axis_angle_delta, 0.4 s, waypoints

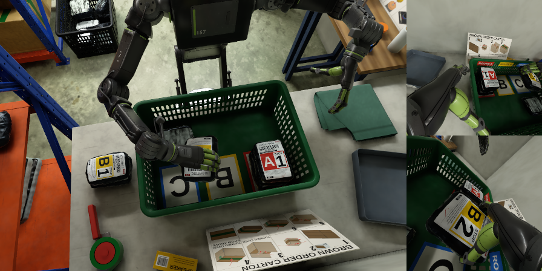R 542 -141 194, 12 18 -98, 15 97 20, 96, tips 15 -17 119, 21 119 114, 4 117 118, -12 115 117, -28 112 97. L 412 302 326, -3 -72 -69, -98 -12 17, 96, tips 15 33 110, 21 -126 111, 4 -126 112, -12 -127 108, -29 -120 89. Base. Camera 835 -171 1087, -40 7 -91, 18 98 -1

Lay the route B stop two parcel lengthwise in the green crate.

right position: 2.0 6.3 -6.6; rotation: -0.79 0.15 0.59 11.3; thumb: -0.1 2.8 0.5; index: 0.0 -0.9 0.4; middle: 0.1 -0.9 0.2; ring: 0.1 -0.8 0.3; little: 0.0 0.0 0.0
left position: 0.0 0.1 0.0; thumb: 0.0 0.0 0.0; index: 0.0 0.0 0.0; middle: 0.0 0.0 0.0; ring: 0.0 0.0 0.0; little: -0.1 -0.2 -0.3
base: 0.0 0.0 0.0
